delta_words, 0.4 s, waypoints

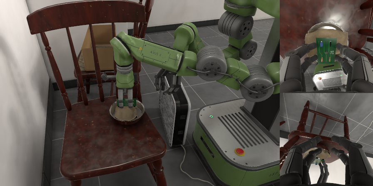R 102 574 785, -32 91 -28, 66 0 -75, 25, tips 18 -20 147, 18 20 147, -18 20 147, -18 -21 146. L -61 579 716, 0 100 0, -2 0 100, 46, tips 18 31 147, 18 -31 146, -18 -31 146, -18 31 146. Camera 1100, -1 60 80, 100 1 0

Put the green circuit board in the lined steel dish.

R right 1 near 2 tipaway 0 close 1t500500500m500500500r500500500 L right 0 close 15t500494499i500509499m500509498r500492498
